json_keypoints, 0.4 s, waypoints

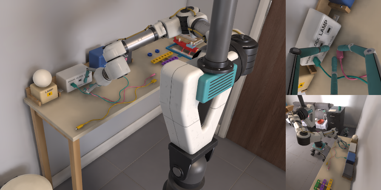R 676 -63 34, 74 4 -67, -67 -4 -74, 27, tips 0 -18 200, 16 10 199, -17 13 200. Base. Camera -318 578 831, 56 -59 -58, -68 -73 8
{"arm": {"points": [587.1, -67.4, 114.3, 691.8, -62.2, 51.5, 660.8, -63.9, 16.8], "thumb": [0.0, -18.4, 199.6], "index": [16.3, 9.9, 199.1], "middle": [-17.1, 13.1, 199.9]}, "base": [0.0, 0.0, 0.000]}

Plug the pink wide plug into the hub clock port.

{"arm": {"points": [579.7, -62.1, 122.9, 683.2, -60.1, 58.3, 653.0, -60.9, 25.3], "thumb": [0.0, -18.6, 199.6], "index": [16.1, 9.7, 199.0], "middle": [-15.9, 9.0, 199.7]}, "base": [0.0, -0.1, 0.000]}
